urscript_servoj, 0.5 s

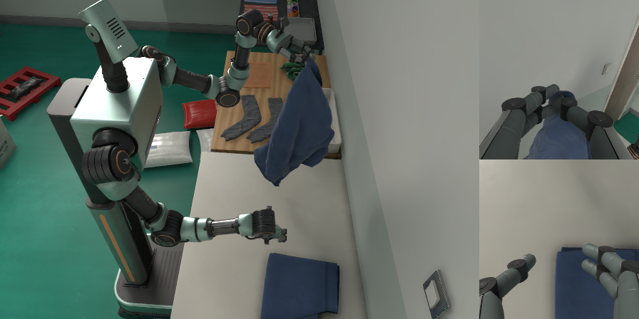R joints 18 1 91 21 -100 6, 539 -163 157, 13 34 -93, 99 -5 12, 59, tips 0 -39 145, 12 38 147, -12 37 147. L joints 55 12 117 45 -91 89, 616 152 701, 81 -56 -20, -57 -82 0, 0, tips 0 -2 144, 12 -8 149, -12 -8 142. Torso joints 832. Base. Camera 462 -852 1336, -4 67 -74, 100 7 1
servoj([0.3084, 0.0165, 1.5846, 0.3704, -1.7371, 0.1116]) # right
rq_move(135) # right
set_thumb([0.000, -0.039, 0.145]) # right
set_index([0.012, 0.038, 0.147]) # right
set_middle([-0.012, 0.037, 0.147]) # right
servoj([0.9536, 0.2156, 2.0357, 0.7885, -1.5849, 1.5582]) # left
rq_move(255) # left
set_thumb([0.000, -0.002, 0.144]) # left
set_index([0.012, -0.008, 0.149]) # left
set_middle([-0.012, -0.008, 0.142]) # left
set_torso([0.832])
set_base([0.000, 0.000, 0.0000])

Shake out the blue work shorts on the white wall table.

servoj([0.3080, 0.0165, 1.5854, 0.3703, -1.7373, 0.1117]) # right
set_middle([-0.012, 0.038, 0.147]) # right
servoj([0.9532, 0.2162, 2.0373, 0.7888, -1.5839, 1.5603]) # left
set_thumb([0.000, -0.027, 0.125]) # left
set_index([0.012, 0.024, 0.131]) # left
set_middle([-0.012, -0.001, 0.139]) # left
set_base([0.000, 0.000, -0.0001])
